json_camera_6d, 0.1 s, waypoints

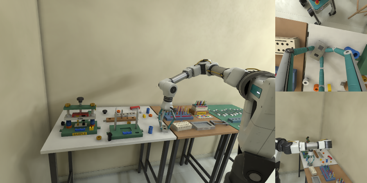R 183 256 946, -10 95 28, -99 -11 3, 39, tips 0 -33 199, 16 13 198, -18 14 197. Base. Camera 515, 10 -95 -28
{"arm": {"position": [0.183, 0.256, 0.946], "rotation": [-0.064, 0.279, -0.958, -0.993, -0.110, 0.034], "gripper": 0.039, "thumb": [0.000, -0.033, 0.199], "index": [0.016, 0.013, 0.198], "middle": [-0.018, 0.014, 0.197]}, "base": [0.000, 0.000, 0.000]}

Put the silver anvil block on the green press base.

{"arm": {"position": [0.178, 0.213, 0.913], "rotation": [-0.272, 0.246, -0.930, -0.957, -0.168, 0.235], "gripper": 0.023, "thumb": [0.000, -0.007, 0.193], "index": [0.013, -0.008, 0.194], "middle": [-0.019, -0.004, 0.195]}, "base": [0.000, 0.000, 0.000]}
